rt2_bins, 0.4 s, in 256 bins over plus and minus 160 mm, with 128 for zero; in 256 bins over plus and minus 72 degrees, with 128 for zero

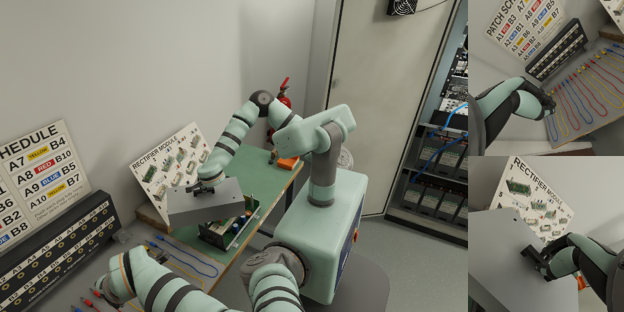R 450 -48 254, 9 -8 -99, 75 -66 12, 9, tips 14 31 104, 20 53 105, 5 52 105. L 300 442 370, 0 0 -100, -99 -17 0, 0, tips 12 -35 104, 20 -41 105, 5 -41 105. Base. Camera -121 598 995, 46 -68 -57, -85 -53 -4

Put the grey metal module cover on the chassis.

0 101 123 128 128 128 72 255 128 128 128 128 128 128 128 128 128 128 128 128 128 128 128 255 128 128 128 128 128 128 128 128 128 128 128 128
